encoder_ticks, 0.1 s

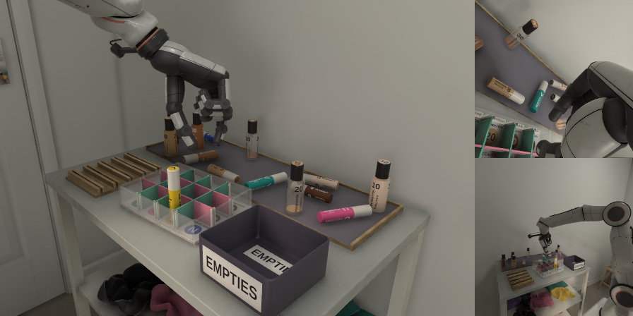R joints -20 9 98 -62 69 32, 635 69 940, -10 -30 -95, 95 -32 0, 19, tips 22 37 176, 22 95 177, 9 62 104, -14 57 93, -30 56 83. Torso joints 348. Base. Camera 115 -455 1200, 71 60 -38, 65 -76 1
1820,2152,3168,1348,2829,2416,19,22,37,176,22,95,177,9,62,104,-14,57,93,-30,56,83,348,0,0,2048

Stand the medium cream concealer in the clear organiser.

1874,2131,3199,1477,2680,2413,22,22,36,176,22,97,177,9,62,105,-14,57,94,-30,56,84,348,0,0,2048
